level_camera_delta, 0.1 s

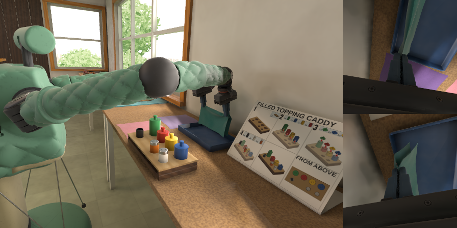R 308 284 993, 23 97 12, -85 26 -45, 2. L 215 284 1170, 22 97 12, -86 25 -45, 2. Base. Camera 1235, 1 29 96, 100 -5 0

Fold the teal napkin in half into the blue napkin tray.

R499500501500500500501 L499500501500500500498 B500500500
